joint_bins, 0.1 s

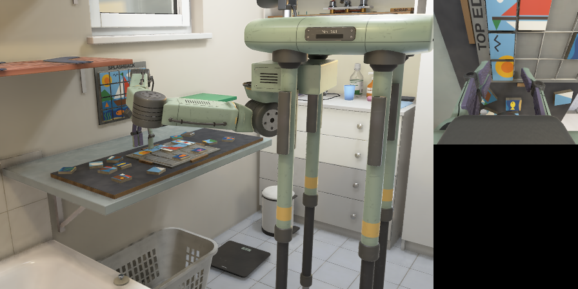R joints -50 97 81 104 -99 -97 46, 717 -15 70, 0 1 -100, -99 17 0, 59. Torso joints 616. Base. Camera -276 1239 490, 46 -85 -26, -88 -47 -2

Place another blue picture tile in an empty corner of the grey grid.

119 128 128 127 128 128 138 124 127 128 128 128
